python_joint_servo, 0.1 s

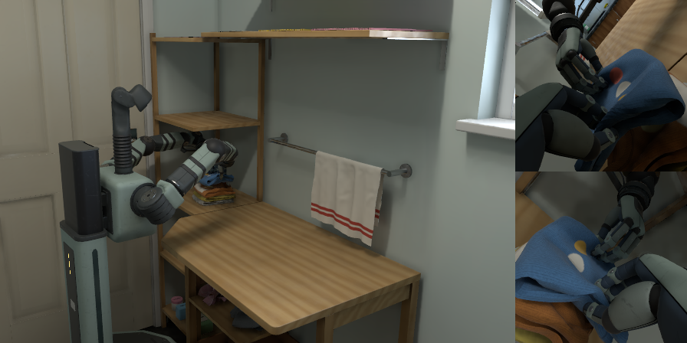R joints 125 -3 46 67 -3 -25 -46, 581 158 129, 11 27 -96, 38 88 29, 4, tips 13 33 103, 18 49 105, 3 49 104, -10 47 103. L joints 113 35 45 39 -5 -90 -90, 597 266 129, 0 -30 -95, -3 95 -30, 1, tips 14 -36 102, 18 -50 105, 3 -49 104, -11 -46 102. Torso joints 518. Base. Camera -655 -1668 726, 60 76 -25, 79 -62 1
right.servo_j([2.184, -0.055, 0.798, 1.167, -0.049, -0.440, -0.799])
right.gripper.move(0.004)
right.move_thumb(0.013, 0.033, 0.103)
right.move_index(0.018, 0.049, 0.105)
right.move_middle(0.003, 0.049, 0.104)
right.move_ring(-0.010, 0.047, 0.103)
left.servo_j([1.972, 0.613, 0.781, 0.687, -0.081, -1.577, -1.565])
left.gripper.move(0.001)
left.move_thumb(0.014, -0.036, 0.102)
left.move_index(0.018, -0.050, 0.105)
left.move_middle(0.003, -0.049, 0.104)
left.move_ring(-0.011, -0.046, 0.102)
torso.move(0.518)
base.move(0.000, 0.000, 0.000)

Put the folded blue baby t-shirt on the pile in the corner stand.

right.servo_j([2.170, -0.063, 0.793, 1.166, -0.053, -0.425, -0.803])
right.gripper.move(0.000)
right.move_thumb(0.015, 0.050, 0.096)
right.move_index(0.017, 0.037, 0.101)
right.move_middle(0.004, 0.045, 0.103)
right.move_ring(-0.010, 0.045, 0.102)
left.servo_j([1.941, 0.608, 0.794, 0.656, -0.087, -1.593, -1.575])
left.gripper.move(0.000)
left.move_thumb(0.015, -0.051, 0.095)
left.move_index(0.017, -0.039, 0.101)
left.move_middle(0.003, -0.044, 0.102)
left.move_ring(-0.011, -0.046, 0.103)
